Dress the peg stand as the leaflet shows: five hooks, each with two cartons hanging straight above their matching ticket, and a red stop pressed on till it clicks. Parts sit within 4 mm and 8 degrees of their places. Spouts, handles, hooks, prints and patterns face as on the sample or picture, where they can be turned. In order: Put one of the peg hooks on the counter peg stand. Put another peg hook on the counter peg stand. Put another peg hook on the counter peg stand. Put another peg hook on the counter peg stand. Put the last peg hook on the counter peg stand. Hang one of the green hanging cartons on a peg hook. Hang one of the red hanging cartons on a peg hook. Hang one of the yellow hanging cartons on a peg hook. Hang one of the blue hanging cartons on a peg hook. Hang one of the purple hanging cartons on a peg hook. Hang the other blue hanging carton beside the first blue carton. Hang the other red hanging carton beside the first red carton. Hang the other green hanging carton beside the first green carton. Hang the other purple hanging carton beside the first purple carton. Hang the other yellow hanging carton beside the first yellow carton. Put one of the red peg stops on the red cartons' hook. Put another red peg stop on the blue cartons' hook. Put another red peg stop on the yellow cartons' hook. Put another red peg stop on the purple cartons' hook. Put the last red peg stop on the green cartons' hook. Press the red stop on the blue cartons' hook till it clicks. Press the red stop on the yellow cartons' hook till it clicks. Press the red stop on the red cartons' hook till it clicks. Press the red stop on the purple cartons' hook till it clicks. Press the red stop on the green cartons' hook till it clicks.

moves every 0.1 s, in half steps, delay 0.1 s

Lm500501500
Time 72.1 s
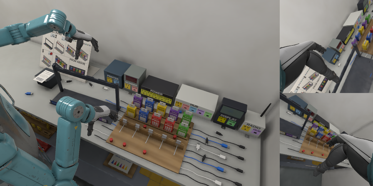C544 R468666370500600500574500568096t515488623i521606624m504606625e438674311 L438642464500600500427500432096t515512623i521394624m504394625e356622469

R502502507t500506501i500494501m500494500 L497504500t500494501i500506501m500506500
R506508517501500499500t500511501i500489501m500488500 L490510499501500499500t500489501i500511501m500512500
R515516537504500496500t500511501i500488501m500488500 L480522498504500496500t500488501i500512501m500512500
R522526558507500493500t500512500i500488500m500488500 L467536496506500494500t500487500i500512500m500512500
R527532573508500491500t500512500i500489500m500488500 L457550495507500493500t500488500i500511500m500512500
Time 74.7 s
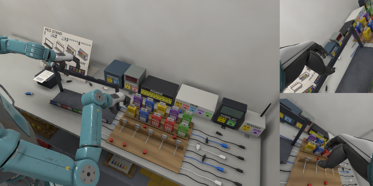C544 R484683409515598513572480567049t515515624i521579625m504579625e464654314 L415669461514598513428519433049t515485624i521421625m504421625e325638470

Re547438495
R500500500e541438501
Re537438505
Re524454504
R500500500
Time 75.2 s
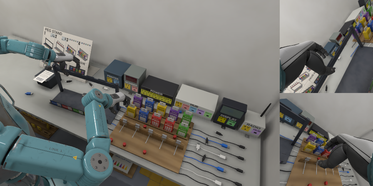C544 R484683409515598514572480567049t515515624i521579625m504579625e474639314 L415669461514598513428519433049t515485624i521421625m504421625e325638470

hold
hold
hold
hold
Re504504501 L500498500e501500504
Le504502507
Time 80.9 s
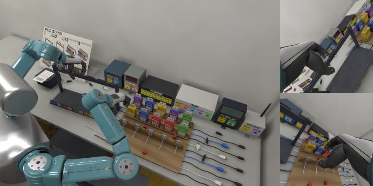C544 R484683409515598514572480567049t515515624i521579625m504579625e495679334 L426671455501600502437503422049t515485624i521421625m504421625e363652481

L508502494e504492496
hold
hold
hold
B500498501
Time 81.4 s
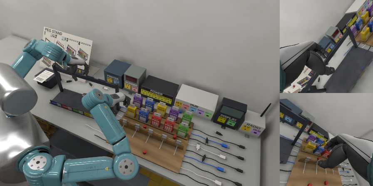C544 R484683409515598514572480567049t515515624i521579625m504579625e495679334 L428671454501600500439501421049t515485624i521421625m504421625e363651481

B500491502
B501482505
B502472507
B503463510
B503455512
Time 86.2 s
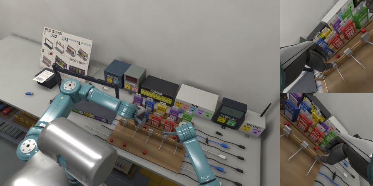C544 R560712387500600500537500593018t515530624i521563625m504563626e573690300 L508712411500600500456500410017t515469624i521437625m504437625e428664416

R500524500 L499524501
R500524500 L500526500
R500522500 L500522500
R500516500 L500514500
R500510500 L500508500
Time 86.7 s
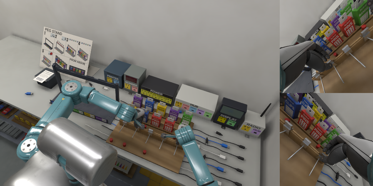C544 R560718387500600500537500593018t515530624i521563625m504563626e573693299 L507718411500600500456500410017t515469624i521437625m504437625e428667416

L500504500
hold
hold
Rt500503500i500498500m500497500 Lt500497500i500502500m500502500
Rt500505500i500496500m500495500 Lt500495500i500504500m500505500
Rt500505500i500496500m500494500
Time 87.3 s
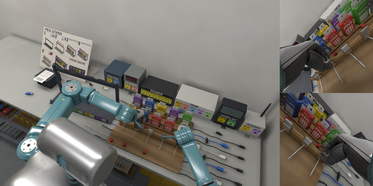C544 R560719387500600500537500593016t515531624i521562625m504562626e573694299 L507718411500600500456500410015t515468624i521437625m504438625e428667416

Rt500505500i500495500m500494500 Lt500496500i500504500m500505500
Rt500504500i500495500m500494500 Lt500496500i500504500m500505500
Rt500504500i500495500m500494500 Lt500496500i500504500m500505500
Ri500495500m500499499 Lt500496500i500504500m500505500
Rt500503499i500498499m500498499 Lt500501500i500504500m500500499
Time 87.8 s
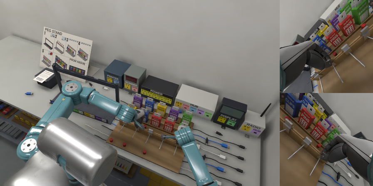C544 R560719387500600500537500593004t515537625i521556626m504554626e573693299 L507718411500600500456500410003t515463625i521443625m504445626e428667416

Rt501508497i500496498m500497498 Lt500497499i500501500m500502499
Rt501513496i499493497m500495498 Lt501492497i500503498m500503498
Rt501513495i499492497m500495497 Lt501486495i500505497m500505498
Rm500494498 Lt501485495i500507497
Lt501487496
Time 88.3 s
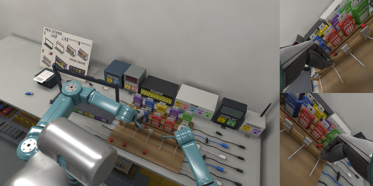C544 R560719387500600500537500593001t515538624i521555625m504554625e573694299 L507718411500600500456500410001t515462624i521445625m504446625e428667416

Rm501494498
Ri500492497m501494497 Lm501505498
hold
hold
R500494500 L500494500
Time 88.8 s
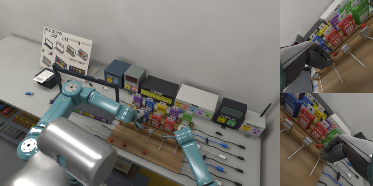C544 R560719387500600500537500593001t515538624i521554625m504554626e573694299 L507718411500600500456500410001t515461624i522445625m505445626e428667416

R500486500 L500486500
R500470500 L500472500
R499454499501502499500 L500456503503500500500e497472497
R494432500507506496500 L499434510506506497500e486460497
R489414503510512493500 L498416520510512493500
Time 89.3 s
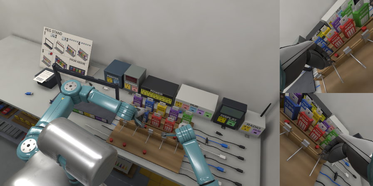C544 R560711387501600501538499592001t515538624i521554625m504554626e573689301 L507711411500600501456501410001t515461624i522445625m505445626e427662416

R483398503515518490500 L493404530515516490500
R480390503518524487500 L491398538518520487500
R477388503520526486500e489440534 L492396543521522487500
R477388506522526485500e484436537 L491396544521524487500e449468498
R479394505522524485500e479438536 L492398543521524487500e450472497
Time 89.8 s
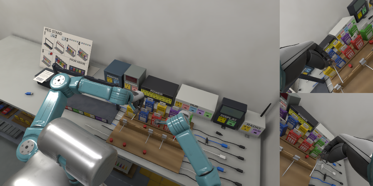C544 R556683389513598515554480582001t515538624i521554625m504554626e571675309 L506685421512598515442519421001t515461624i522445625m505445626e415653416

R479402505518522487500e479432527 L491400541518522487500e456480496
R485428505513516490500e485434513 L492420534515518490500e467488496
R492456503508510494500e492448500 L496444524511514491500
R497480500506506497500 L499470513
R500494500501502499500 L500488506503502497500
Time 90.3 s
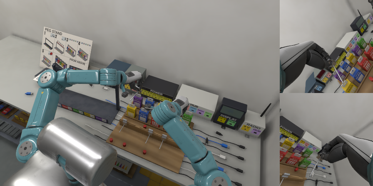C544 R552664390525594525563465569001t515538624i521554625m504554626e567661312 L505664430525594525432535435001t515461624i522445625m505445626e407650415

R500500500
hold
hold
hold
B500503504
B502510515
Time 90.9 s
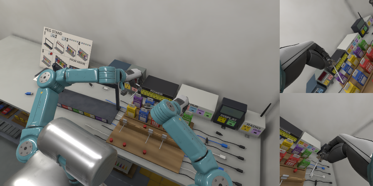C544 R552663390525593525563464569001t515538624i521554625m504554626e567661313 L505663431525593526433536436001t515461624i522445625m505445626e406650415

Lt502488496m500506497 B503520531
B504530546
B505538558
B505543565
B505544568
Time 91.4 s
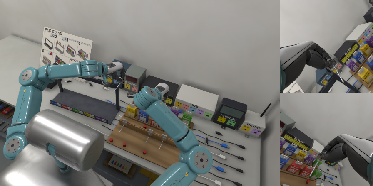C544 R524663417521593529551465578001t515538624i521554625m504554626e547661347 L471663449521593530444536426001t516461624i522445625m505446625e371650418

B505543567
B505539562
B504533552
B503525539
B502515524
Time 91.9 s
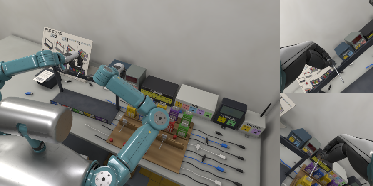C544 R475663446514593533532465588001t515538624i521554625m504554626e517661381 L416664466514593533462536415001t516461624i522445625m505446625e330650413

hold
hold
R494506500503500500500 L503506506503500503500 B500500500
R476512505504498499500 L496514513506500503500
R463522509503498497500 L489524520506500503500
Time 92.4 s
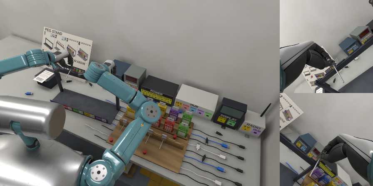C544 R468664449513593534529463588001t515538624i521554625m504554626e513662384 L410664467512593535464537414001t516461624i522445625m505446625e326651413

R470530510503498497500 L496528518506500503500
R485526507 L502524513
R493518507503500500500 L500516508503500500500
R497510503 L499508504
hold
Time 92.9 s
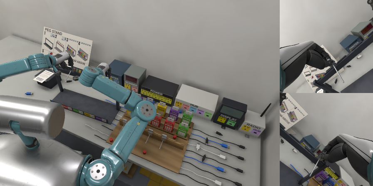C544 R462670451514592537528461588001t515538624i521554625m504554626e511665386 L409670471511592539463540416001t516461624i522445625m505446625e325654414

hold
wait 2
L500500500
R500502500 L500502500
R499506501499498499500 L499506501499502501500
R499508501500498497500 L497510500
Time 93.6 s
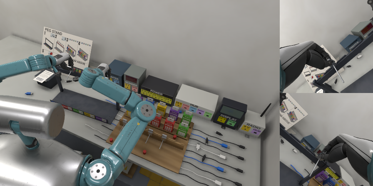C544 R462671451514592536527461588001t515538624i521554625m504554626e511665386 L409671471511592538463539416001t516461624i522445625m505446625e325654414

R499510501 L496510501500504500500
R499508504 L497508503500504500500
R500506506 L499506504499502501500
R502504507496500501500 L503504506496500501500
R503502508487500504500 L506502508489500503500
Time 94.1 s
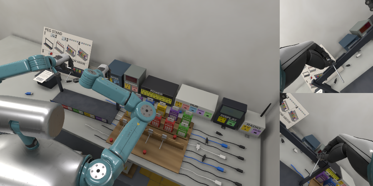C544 R462673452515592536527461588001t515538624i521554625m504554626e511666387 L408673472511592537461538416001t516461624i522445625m505446625e325655414

R504500513480500506500 L506500511483500506500
R506498514476500507500 L503498514478500509500
R506498514473500510500 L505498515473500510500
R504500513473500510500 L506500514473500510500
R503504511478500509500 L506502511475500509500
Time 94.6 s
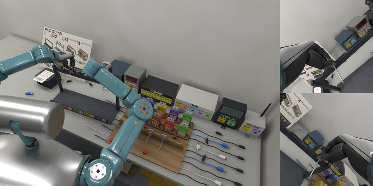C544 R463673455507599515529484594001t515538624i521554625m504554626e506664389 L409673475503599517459516410001t516461624i522445625m505446625e334652416

R503506508483500506500 L503506508480500506500
R503508506487500504500 L503508506487500504500
R500510503 L501512504493500504500e513494504
R501512501496500501500 L500512503496500501500
R501512501 L500510500497500500500
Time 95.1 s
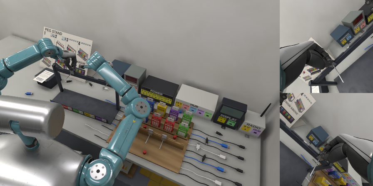C544 R464676456503600504529495595001t515538624i521554625m504554626e504664390 L410675476499600505458504409001t516461624i522445625m505446625e339651417

R501510501499500501500 L499510501
R500510500499500501500 L500512500499500501500
R500508500 L500510500499500501500
R500506500497500500500e501496499 L500508500499500501500
R500504500 Lt500488495i499508497
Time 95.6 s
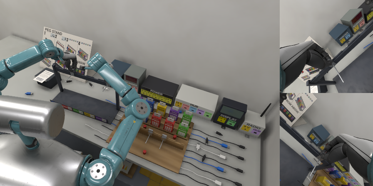C544 R464678456502600502529497596001t515538624i521554625m504554626e505665390 L410678476498600503458502409001t516461624i522445625m505446625e339652418

R500502500
hold
hold
Rt501512496i499491496 L500500500
Rt501509497i499493497m500496498 Lt501491497i499506498m500504498
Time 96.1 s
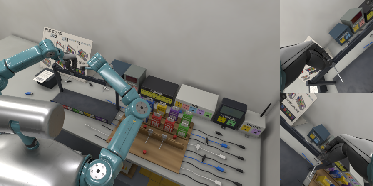C544 R464678456502600502529498596001t515538624i521554625m504554626e505665389 L410678476498600503458502409001t515461624i521445625m505446625e339652418

Rt500503499i500498499m500499499 Lt500497499i500502499m500501499
Rt500499500i500501500m500501500 Lt500501500i500499500m500499500
Rt500499500i500502500m500501500 Lt500501500i500499500m500499500
Rt500498500i500502500m500502500 Lt500502500i500498500m500498500
Rt500498500i500502500m500503500 Lt500502500i500497500m500497500
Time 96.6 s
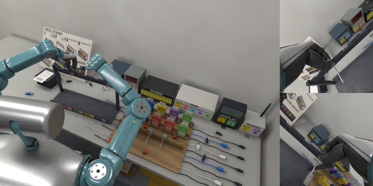C544 R464678456502600502529498596005t515536624i521557625m504555626e505665389 L410678476498600503458502409005t515464624i521443625m504444625e339652418

Rt500495500i500506500m500507500 Lt500506500i500494500m500493500
Rt500495500i500506500m500507500 Lt500505500
hold
Lm500498500
hold
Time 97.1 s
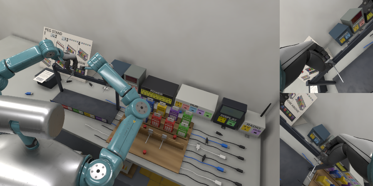C544 R464678456502600502529498596018t515531624i521563625m504563626e505665389 L410678476498600503458502409016t515469624i521437625m504437625e339652418

R500494500 L500494500
R501486499 L500486500
R507468498 L500466500
R515454495 L500452500
R527454490e513464487 L501454499
R535466487e525464480 L500466500
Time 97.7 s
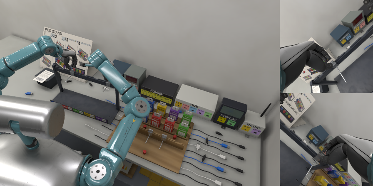C544 R466671455502600502529498596018t515530624i521563625m504563626e505659388 L410670476498600503458502409017t515469624i521437625m504437625e342648417

R528480491 L501484501
R514492497 L500494500
hold
hold
R501500499
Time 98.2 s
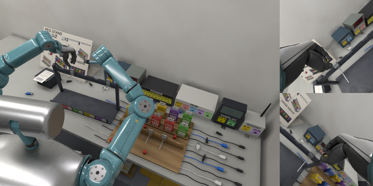C544 R471667454502600502529498596018t515530624i521563625m504563626e508657386 L410667476498600503458502409017t515469624i521437625m504437625e343647417

hold
B500500499
B497495491
B493488476
B488480459
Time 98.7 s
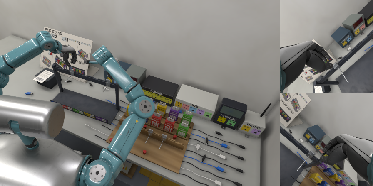C544 R474667452503600502531498595018t515530624i521563625m504563626e513657381 L413667475499600503457502410017t515469624i521437625m504437625e348647417

B484473445
B481469437
B480468435
B481470438
B484474446
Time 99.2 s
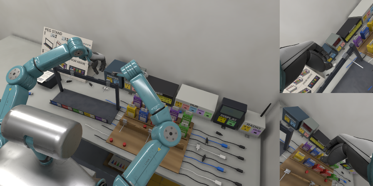C544 R516667420502600501551497586018t515530624i521563625m504563626e539657342 L462667456499600504438502422017t515469624i521437625m504437625e387647414

B488480459
L497502503 B493488475
hold
hold
hold
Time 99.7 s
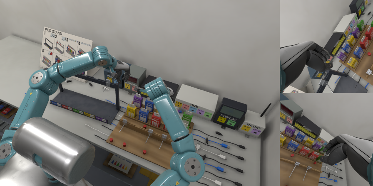C544 R534667402502600501560497580018t515530624i521563625m504563626e546657326 L484667443499600504430502429017t515469624i521437625m504437625e401647411

hold
hold
hold
hold
R503512497500498500500 L501512493500498500500
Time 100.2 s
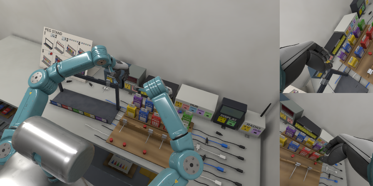C544 R533667402503600501560498580018t515530624i521563625m504563626e546657326 L483667444499600504430502429017t515469624i521437625m504437625e400647411

R506526494500494500500 L504526482500494500500
R511548491499490501500 L509548467499488499500
R517570488499486501500 L513566455497482500500
R522584485499482501500 L516580446497480500500
R522592483500480503500 L515584442497478500500
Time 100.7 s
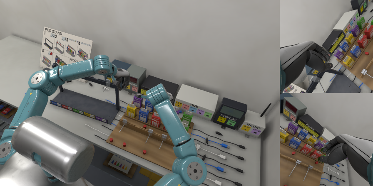C544 R536679400502600501553498585018t515530624i521563625m504563626e553667320 L486679436499600503438502422017t515469624i521437625m504437625e400651413

R522592483500480503500 L515588442497478500500e516522504
R522590483499482501500 L515586442496478499500e524518501
R518584487499486501500 L513580449497482497500
R513574490499488501500e515534467 L511574460499486499500
R506560494 L507564476499490501500
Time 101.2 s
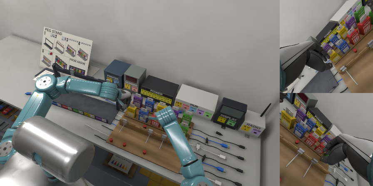C544 R542703396501600500539499592018t515530624i521563625m504563626e559681310 L489701421500600501453501412017t515469624i521437625m504437625e405658413

R503544497 L503552489
R500528500 L501536496
R500516500 L499522499
R500508500
L500502500
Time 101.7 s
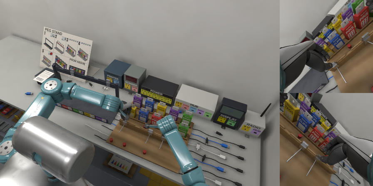C544 R542711395501600500537500593018t515530624i521563625m504563626e560684308 L490711419499600500456500410017t515469624i521437625m504437625e407662414

hold
hold
R500504500 L500504500
R500508500 L500510500
R500516500 L500518500500500497500
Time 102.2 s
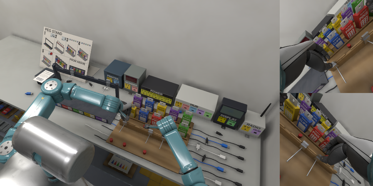C544 R542712395501600500537500593018t515530624i521563625m504563626e560685308 L490713419499600500456500410017t515469624i521437625m504437625e407663414

R500522500 L500522500
R500524500 L500524500
R501522499500500503500 L501522501
R500516500 L500516500
R500510500 L500510500
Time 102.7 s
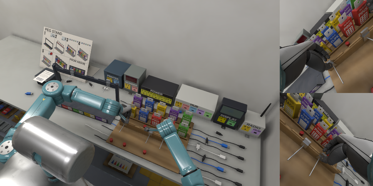C544 R542718395499600500537500593018t515530624i521563625m504563626e560688307 L490718419501600500456500410017t515469624i521437625m504437625e407666414

hold
R500502500
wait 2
Rt500505500i500496500m500494499 Lt500496500i500504500m500505500
hold
Ri500496500m500494500 Lt500496500i500504500m500505500
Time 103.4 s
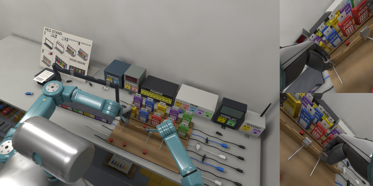C544 R542719395499600500537500593011t515534624i521560625m504559625e560688307 L490719419501600500456500410011t515466624i521440625m504440625e407666414

Rt500504500i500496500m500495500 Lt500496500i500504500m500505500
Rt500503500i500496500m500495500 Li500504500m500505500
Rt500504500i500495500m500495500 Lt500497500i500504500m500505500
Rt500499500i500495500m501500500 Lt499500500i500504500m500505500
Rt500501500i500498500m500499499 Li500502500m500501499
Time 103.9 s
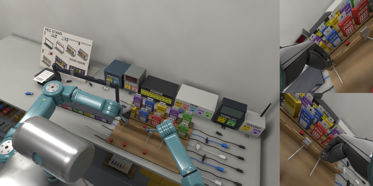C544 R542718396499600500537500593004t515536625i521555626m504554626e560688307 L490718419501600500456500410003t515464625i521445626m504446626e407666414

Rt501506498i500498498m500497498 Lt500495499i500502499m500501499
Rt501511496i500495497m500495498 Lt501488496i499504498m500502498
Rt501514495i499493497m500495498 Lt502485495i499506497m500504498
Lt501487496i499507497
Rt501512496m501495498 Li500508497m500506498
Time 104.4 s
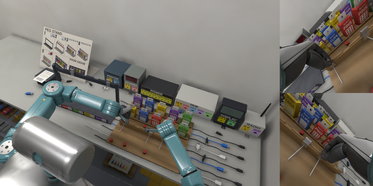C544 R542719395499600500537500593001t515538624i520555625m504554625e560688307 L490719419501600500456500410001t515462624i521445625m504446626e407666414

hold
hold
hold
R500494500 L500494500
R500486500 L500486500e503486497
R500470500 L499472501
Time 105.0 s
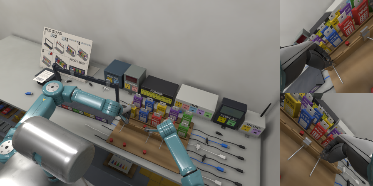C544 R542717396499600500537500593001t515538624i520555625m505554626e560687307 L490717419501600500456500410001t515462624i522446625m504446626e407665414

R499454499501500499500 L499456501
R492434500504504496500 L493436510504504499500
R484416502508508494500 L488416519508508494500
R479398502514514491500 L478404529514512491500e456460499
R472392500520516488500e492446523 L475400534518516490500e446458498
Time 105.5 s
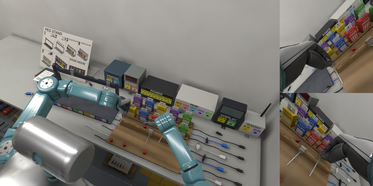C544 R540698396504600506542493590001t515538624i520555625m505554625e559679310 L487699423505600506451507413001t515462624i522446625m504446626e401657414

R469390501521518487500 L474398539520516488500e442464497
R468390502521518487500 L474396541518516487500e445474497
R469390503518518487500 L472398543517516488500e446478492
R469394503518518487500 L472400540518516490500e452478492
R475412500515516490500 L474408536518516490500
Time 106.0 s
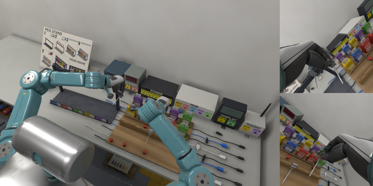C544 R532669397518596523554471579001t515538624i520555625m505554625e553663318 L481672434517596521441527424001t515462624i522446625m504446626e387650413

R480434500513512493500 L479424530515514490500
R490464502507506496500 L488450521510508493500
R496486501e497486500 L495474511
Re503492494
L500498500
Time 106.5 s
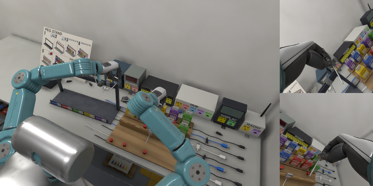C544 R529660397523594527557465574001t515538624i520555625m505554625e551657320 L478660439523594527437535431001t515462624i522446625m504446626e382649412

R500498500
hold
B500501501
L501500501500502500500 B503508509
B506520522
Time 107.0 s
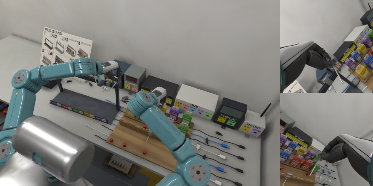C544 R528660399522594527557465574001t515538624i520555625m505554625e549657322 L476659440523593527438536430001t515462624i522446625m504446626e380649413

L494502506 B510534537
B513546550
B515554558
B515556561
B514554560
